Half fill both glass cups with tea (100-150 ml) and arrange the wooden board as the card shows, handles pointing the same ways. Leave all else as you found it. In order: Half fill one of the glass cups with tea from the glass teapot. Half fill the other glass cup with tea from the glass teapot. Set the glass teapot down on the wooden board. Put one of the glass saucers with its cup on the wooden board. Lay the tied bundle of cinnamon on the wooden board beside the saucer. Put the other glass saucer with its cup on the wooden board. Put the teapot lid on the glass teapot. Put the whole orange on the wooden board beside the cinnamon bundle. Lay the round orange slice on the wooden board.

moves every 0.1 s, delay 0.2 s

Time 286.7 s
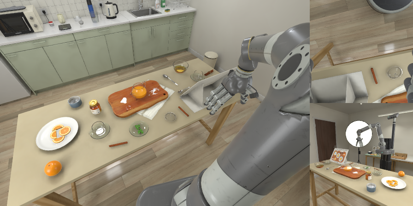C547 R586628372500600500403500478152t500408676i530590678m500590678r470590678e553527285 E488547

hold
E510503
E535511
E568522
E598531
E614537
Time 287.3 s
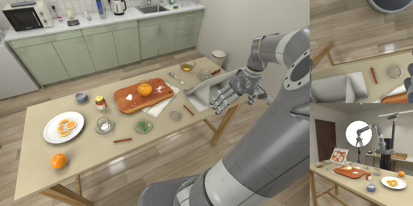C548 R598628365500600500401500486152t500408676i530590678m500590678r470590678e558526281 E492548

E613536
E593530
E559519
hold
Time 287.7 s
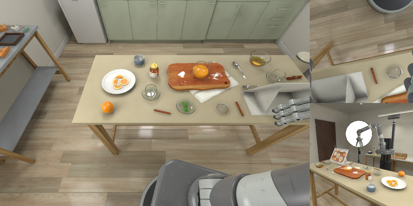C557 R648625308500600500405500532152t500408676i530590678m500590678r470590678e574523251 E519557

hold
hold
hold
hold
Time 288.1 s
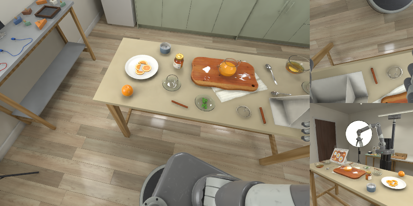C559 R658624286500600500411500546152t500408676i530590678m500590678r470590678e576522241 E528560

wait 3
Re497499506
hold
Re496499508
hold
Re497499507
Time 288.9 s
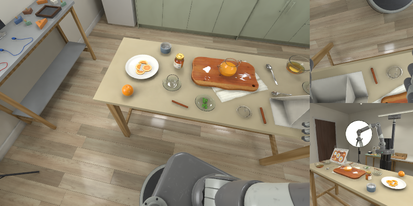C559 R658624286500600500411500546152t500408676i530590678m500590678r470590678e576522242 E528560

hold
Re497500506
hold
Re497499506
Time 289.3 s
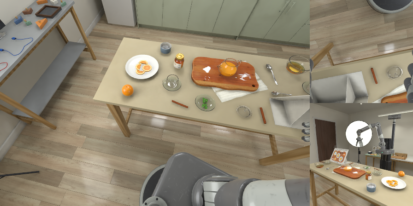C559 R658624286500600500411500546152t500408676i530590678m500590678r470590678e574522245 E528560

hold
Re498500506
hold
Re497500506
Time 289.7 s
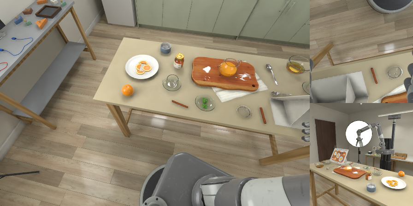C559 R658624286500600500411500546152t500408676i530590678m500590678r470590678e573522247 E528560

R497500501500502500500
R489501506500506500500
R480503511501513499500
R467505519502521498500
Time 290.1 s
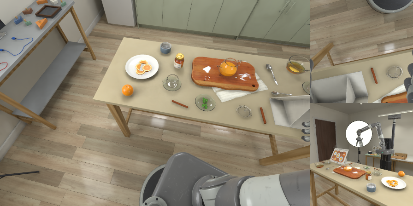C559 R657624286500600500412500547152t500408676i530590678m500590678r470590678e572521249 E528560

R457507525502526498500
R453507527502528498500
R453507527502529498500
R454507526502529498500
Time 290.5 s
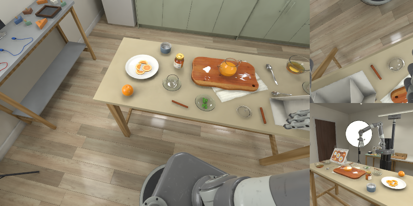C559 R644627293503600502429501571152t500408676i530590678m500590678r470590678e562519248 E528560

R454507526501528498500
R455507526501528498500
R456507525501527498500
R457507524501526498500
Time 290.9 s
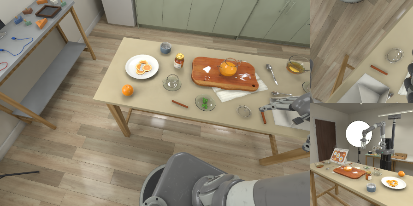C559 R623630305508600502467501594152t500408676i530590678m500590678r470590678e551518246 E528560

R458507524501526498500
R459507525500526498500
R459507525500526498500
R459507525500526498500
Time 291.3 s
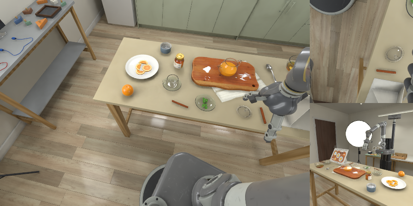C559 R604633316512599499508500600152t500408676i530590678m500590678r470590678e546518245 E528560

R458507524500526498500
R458507525499527498500
R457507526499527499500
R456508528499528499500
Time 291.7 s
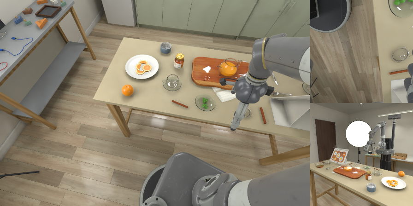C559 R585636327515599492547500588152t500408676i530590678m500590678r470590678e550519250 E528560

R453508528498530499500
R451508529498531499500
R449509531498532499500
R448509531498533499500
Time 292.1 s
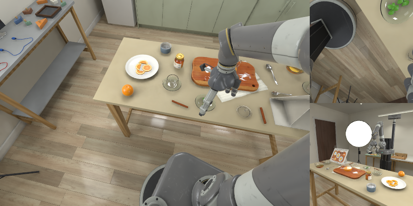C559 R565639338512598483580500560152t500408676i530590678m500590678r470590678e560522265 E528560

R448509531497533499500e506521546
R448509531497533500500
R448510532498534501500
R448509531498534501500
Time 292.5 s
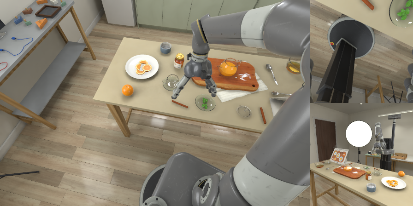C559 R542643352504597475599499513152t500408676i530590678m500590678r470590678e564530286 E528560

R447509531498534502500
R449509530498533503500
R454508528499531503500e490517521
R461506524500526502500e492513516
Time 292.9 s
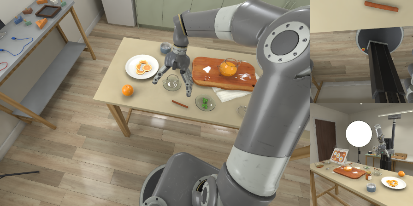C559 R518647365490595471592499462152t500408676i530590678m500590678r470590678e559540302 E528560

R472504518500519502500
R482502511501513502500
R493500505
R500499501
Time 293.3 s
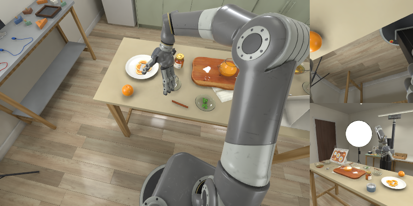C559 R500651375477594475571498429152t500408676i530590678m500590678r470590678e554547311 E528560

hold
hold
R500500500500500500500
hold
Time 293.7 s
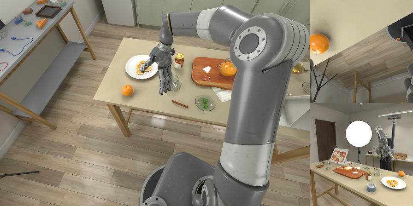C559 R498651377475594477567500426152t500408676i530590678m500590678r470590678e554547311 E528560

B500500495
B500500485
B500500471
R502499501 B500500458
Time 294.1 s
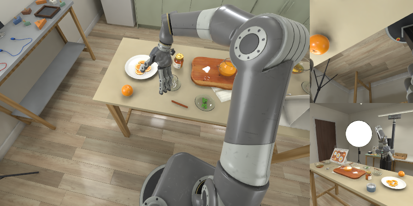C559 R498651377475594477567500426152t500408676i530590678m500590678r470590678e554547311 E528560

R503499501 B500500447
R502500500 B500500439
B500500432
B500500428
